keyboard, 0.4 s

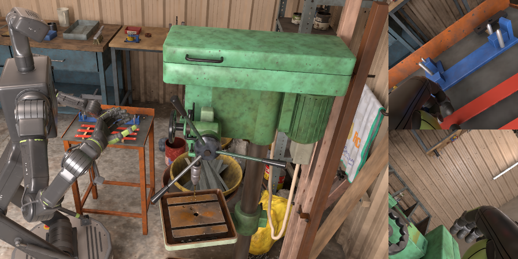R -182 627 1003, 84 -27 46, -44 12 89, 60, tips 15 9 124, 21 84 125, 4 84 125, -12 85 122, -27 87 109. L -447 1136 1749, 9 100 0, -7 0 -100, 7, tips 18 -31 106, 18 -61 107, 6 -44 68, -10 -40 61, -21 -40 55. Base. Camera 1864, 2 54 84, 100 -4 0

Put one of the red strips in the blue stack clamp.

R> w1 L> d2 r21 w1 x7 thumb 0 -2 0 index 1 3 0
